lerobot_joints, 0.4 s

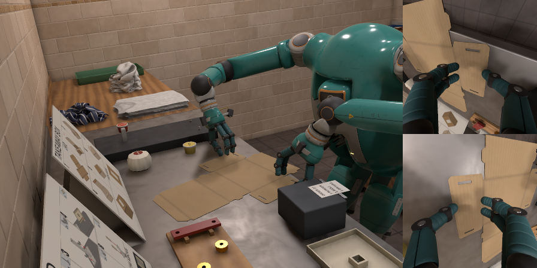R joints 75 58 -51 98 97 -77 -48, 489 -119 30, -7 44 -90, -14 89 44, 42, tips 0 -31 145, 12 28 146, -12 28 146. L joints 65 77 -52 130 72 -59 -14, 435 155 30, 29 -40 -87, -4 90 -43, 41, tips 0 31 145, 12 -27 146, -12 -27 146. Torso joints 440. Base. Camera 1003 915 542, -36 -86 -36, -90 42 -10
{"right_j1.pos": 74.7, "right_j2.pos": 58.4, "right_j3.pos": -51.4, "right_j4.pos": 98.5, "right_j5.pos": 97.0, "right_j6.pos": -77.0, "right_j7.pos": -47.6, "right_grip.pos": 33, "right_thumb_x.pos": 0.0, "right_thumb_y.pos": -30.9, "right_thumb_z.pos": 145.2, "right_index_x.pos": 11.5, "right_index_y.pos": 27.9, "right_index_z.pos": 146.2, "right_middle_x.pos": -11.5, "right_middle_y.pos": 27.9, "right_middle_z.pos": 146.2, "left_j1.pos": 64.7, "left_j2.pos": 76.6, "left_j3.pos": -51.9, "left_j4.pos": 130.3, "left_j5.pos": 72.4, "left_j6.pos": -59.0, "left_j7.pos": -13.6, "left_grip.pos": 33, "left_thumb_x.pos": 0.0, "left_thumb_y.pos": 30.8, "left_thumb_z.pos": 145.2, "left_index_x.pos": 11.5, "left_index_y.pos": -27.4, "left_index_z.pos": 146.3, "left_middle_x.pos": -11.5, "left_middle_y.pos": -27.4, "left_middle_z.pos": 146.3, "t1.pos": 440.1, "forward.pos": 0.0, "left.pos": 0.0, "turn_left.pos": 0.0}

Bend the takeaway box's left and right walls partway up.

{"right_j1.pos": 76.3, "right_j2.pos": 58.1, "right_j3.pos": -52.9, "right_j4.pos": 99.0, "right_j5.pos": 97.1, "right_j6.pos": -76.1, "right_j7.pos": -46.7, "right_grip.pos": 24, "right_thumb_x.pos": 0.0, "right_thumb_y.pos": -28.3, "right_thumb_z.pos": 146.0, "right_index_x.pos": 11.5, "right_index_y.pos": 28.3, "right_index_z.pos": 146.3, "right_middle_x.pos": -11.5, "right_middle_y.pos": 28.3, "right_middle_z.pos": 146.3, "left_j1.pos": 65.7, "left_j2.pos": 75.5, "left_j3.pos": -51.9, "left_j4.pos": 129.7, "left_j5.pos": 73.1, "left_j6.pos": -59.6, "left_j7.pos": -13.5, "left_grip.pos": 24, "left_thumb_x.pos": 0.0, "left_thumb_y.pos": 29.3, "left_thumb_z.pos": 146.7, "left_index_x.pos": 11.5, "left_index_y.pos": -28.4, "left_index_z.pos": 146.1, "left_middle_x.pos": -11.5, "left_middle_y.pos": -28.4, "left_middle_z.pos": 146.1, "t1.pos": 439.4, "forward.pos": -0.1, "left.pos": 0.0, "turn_left.pos": 0.0}
